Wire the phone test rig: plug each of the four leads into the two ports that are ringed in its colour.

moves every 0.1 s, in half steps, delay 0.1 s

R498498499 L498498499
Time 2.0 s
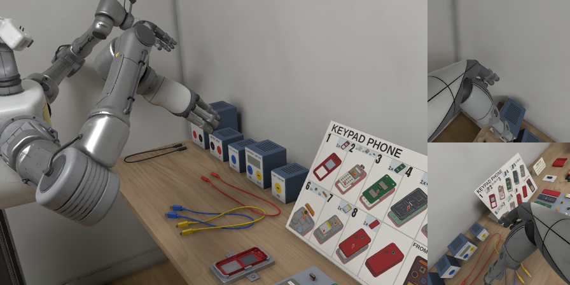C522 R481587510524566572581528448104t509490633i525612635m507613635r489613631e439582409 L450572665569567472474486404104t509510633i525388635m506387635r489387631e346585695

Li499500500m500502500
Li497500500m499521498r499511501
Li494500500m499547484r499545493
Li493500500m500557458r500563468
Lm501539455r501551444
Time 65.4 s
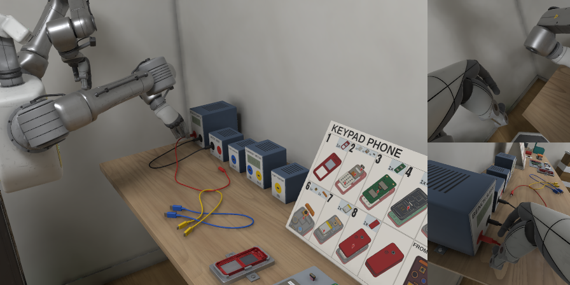C522 R459656653534591522546505411011t517531622i518571624m507547580r489543572e448580588 L385596620508600496513495401010t517468622i518431623m507453580r489457571e365516671

R512454454501490498500e527438460
R524458428502476497500
R534468409501468494500
R541480401501466494500
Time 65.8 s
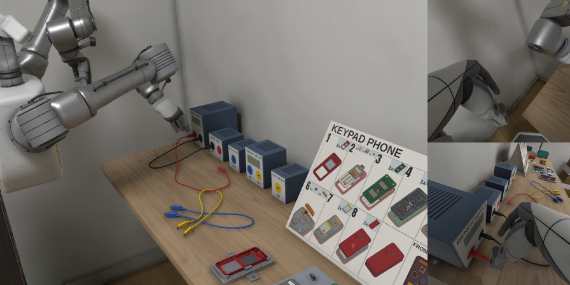C522 R462647643533590527555505417012t516531622i518571624m507547580r489543572e457566576 L385596621508600496512495401010t517468622i518431623m507453580r489457571e365516671

R543490402501466494500
R543494402500466496500
R544500403502466497500
R544502403503466495500e546492375
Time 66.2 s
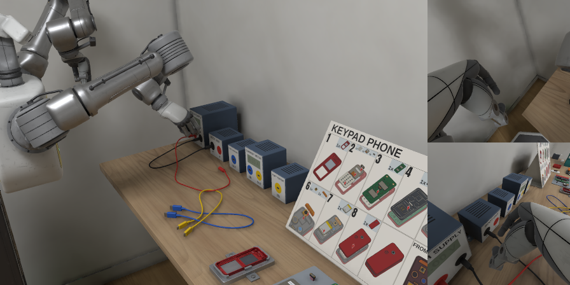C522 R471645623529588537575503434012t516531622i518571624m507547580r489543572e468558553 L385596620508600496512495401010t517468622i518431623m507453580r489457571e365516671

R546506404503466495500e539496368
R546508404505466496500
R544512408505466496500
R539514412505466496500
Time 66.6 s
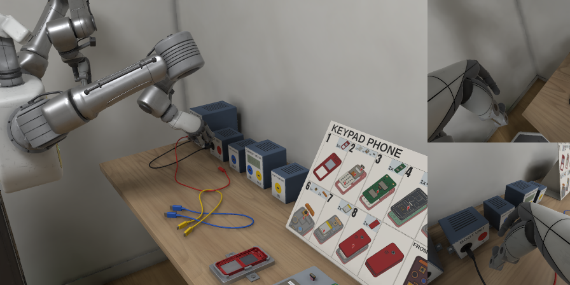C522 R481647604521586546589502455012t516531622i518571624m507547580r489543572e474557524 L385596620508600496512495401010t517468622i518431623m507453580r489457571e365516671

R538518418505466496500
R537524425505468496500e492508374
R529526439505470496500e487512399
R521526454504476497500e490516423
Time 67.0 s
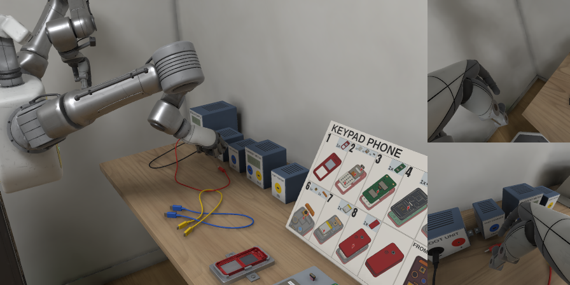C522 R489652588511584553598501478012t516531622i518571624m507547580r489543572e473559498 L385596620508600497512496401010t517468622i518431623m507453580r489457571e365516671

R511526472503484499500e495520456
R506524485503492499500e501518482
R500516496e504514497
hold
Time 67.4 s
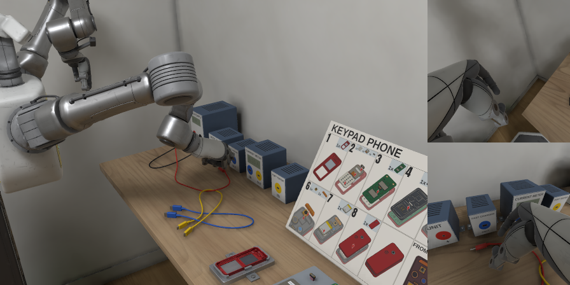C522 R491657582506583556599500488012t516531622i518571624m507547580r489543572e472562492 L385596620508600497513496401010t517468622i518431623m507453580r489457571e365516671

hold
hold
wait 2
R498498503
hold
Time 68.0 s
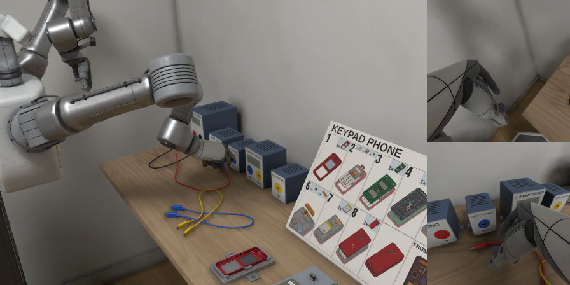C522 R491658583506583556599500488012t516531622i518571624m507547580r489543572e472563492 L385596620508600497512496401010t517468622i518431623m507453580r489457571e365516671

hold
hold
R501492523
R503494545
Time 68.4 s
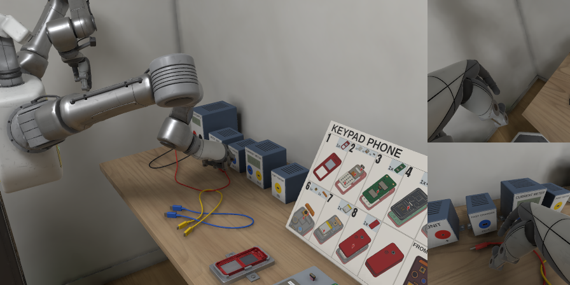C522 R491658583506583556599500488012t516531622i518571624m507547580r489543572e473562494 L385596620508600497513496401010t517468622i518431623m507453580r489457571e365516671

R502516554
R503540545498498499500
R502548526
R500544509501500498500
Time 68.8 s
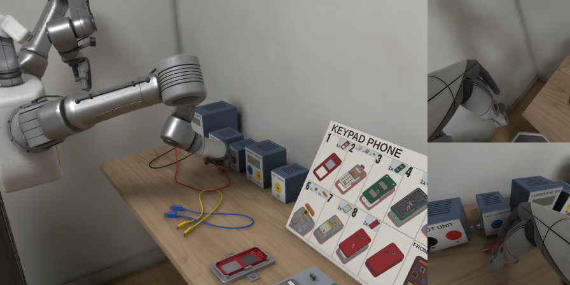C522 R492663593506583555599500489012t516531622i518571624m507547580r489543572e476568504 L385596620508600497513496401010t517468622i518431623m507453580r489457571e365516671

R497530501e508524514
R498518499
R498506499
hold
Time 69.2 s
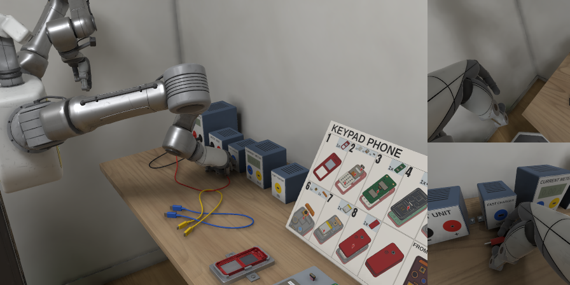C522 R492668594507583556599500489012t516531622i518571624m507547580r489543572e478571505 L385596620508600497512496401010t517468622i518431623m507453580r489457571e365516671

hold
hold
Rt500503500i500496500
Rt500504500i500495500
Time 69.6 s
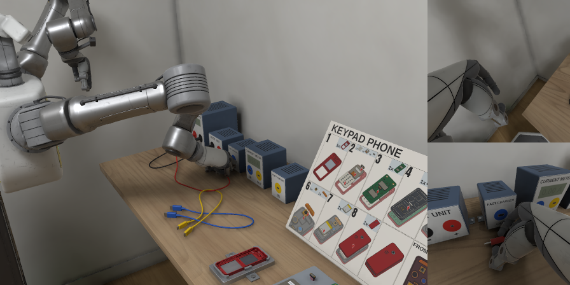C522 R492668594507583556599499489011t517531622i518571624m507547580r489543572e478571505 L385596620508600497513496401010t517468622i518431623m507453580r489457571e365516671

Ri500495500
Rt501504500i501495500
Rt501504500i501495500
Ri500495500
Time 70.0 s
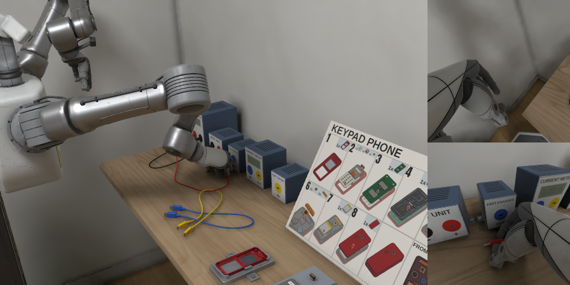C522 R492668594507583556599499489003t517536622i519564624m507547580r489543572e478571505 L385596620508600497513496401010t517468622i518431623m507453580r489457571e365516671

Rt501504500i500498500
Rt500508498i501492496m500500499r500500498
Rt501517493i503483490m500500497r500500497
Rt502524489i505477485m500500496r500500497
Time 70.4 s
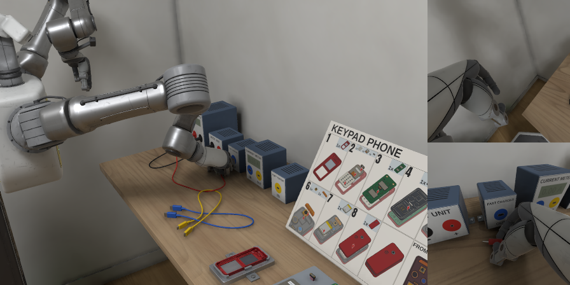C522 R492669594507583556599500489000t518539622i522560622m507547578r489543570e478571505 L385596620508600497513496401010t517468622i518431623m507453580r489457571e365516671

R498496499t502523489i502480487r500500497
R497492498t503525488i500479487m500500497r500500497
R489480496t503522490i503480489m500500497r500500497
R478466490t502517493i503485492m500500497r500500497
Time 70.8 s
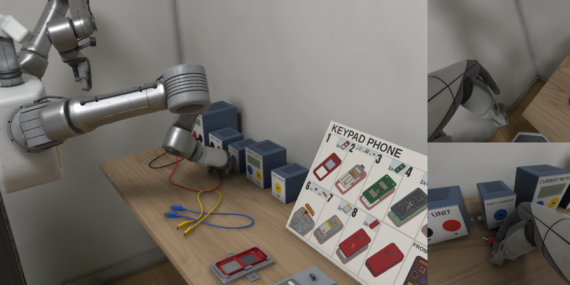C522 R492667593507583555599500489000t518540622i520560622m507547574r489543566e477570505 L385596620508600497513496401010t517468622i518431623m507453580r489457571e365516671

R471458486t501511496i502490496m500500497r500501497
R471458486t501511496i502491496m500500497r500501497
R478468490t501511496m500500497r500501497
Rt501511495m500500497
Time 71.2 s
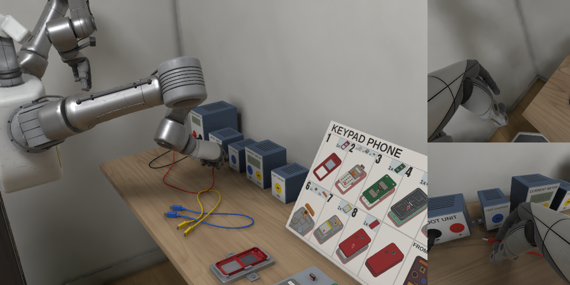C522 R486659590507583556599499489000t518539622i520560623m507547570r489544562e475565501 L385596620508600497512496401010t517468622i518431623m507453580r489457571e365516671

Rt501511495m500501498r500501499
R498500499t501511495r499502499
Rt501511496m500501499
R496484500
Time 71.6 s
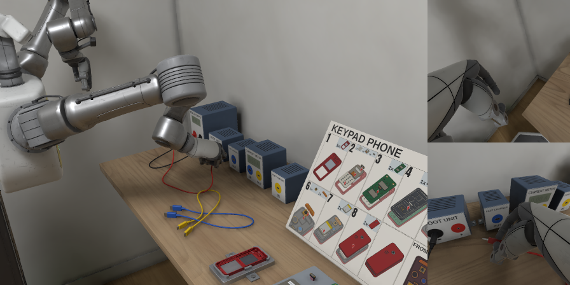C522 R486659590507583556599500489000t518539622i520560623m507548568r489546560e475565501 L385596620508600497513496401010t517468622i518431623m507453580r489457571e365516671

R497462501e490470497
R496434503500502500500e482450492
R494410506499506502500e475438488
R490406510500514504500t501512495i501490495e476440498
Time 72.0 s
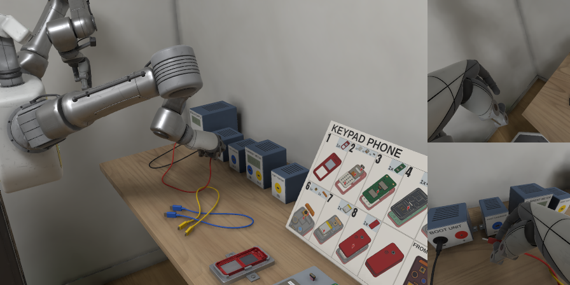C522 R486647591507583555599500487000t518539622i520560623m507548568r488547560e472556498 L385596620508600497513496401010t517468622i518431623m507453580r489457571e365516671

R482418515501524507500t502515493i502487493e484450521
R479442518500532509500t502518492i503485492e493464542
R476468519500536509500t502520490i503483490e500480557
R476490519501536510500t502522489i504481488e505494565
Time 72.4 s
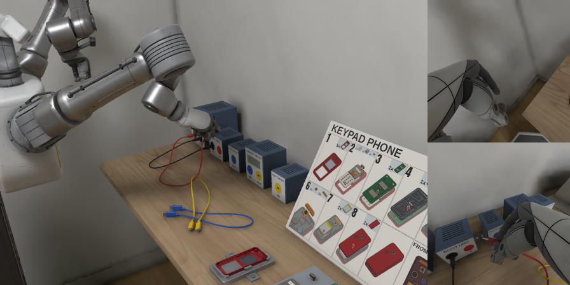C522 R482635593514583554594506467000t518540622i519560623m507548568r488547560e469548505 L385596620508600497513496401010t517468622i518431623m507453580r489457571e365516671

R476504519502536508500t503525487i505479486
R474516518504536509500t503525487i504478486
R474526518504536509500t503526487
R477534517504536509500t503526487i505477486
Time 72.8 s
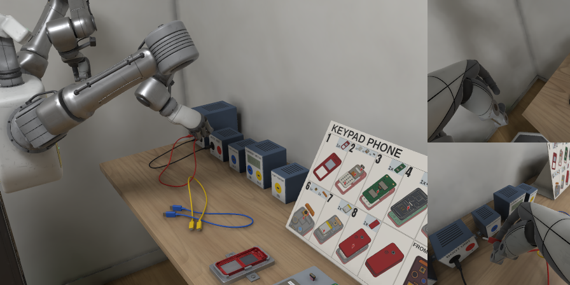C522 R478637597522583551582513444000t518540622i519560623m507548568r488547560e471550519 L385596620508600497513496401010t517468622i518431623m507453580r489457571e365516671

R480540519505536507500t503526487
R482544520505534507500t503525487
R486548522505534507500t503526487
R492550523506536506500t503524488i505479487
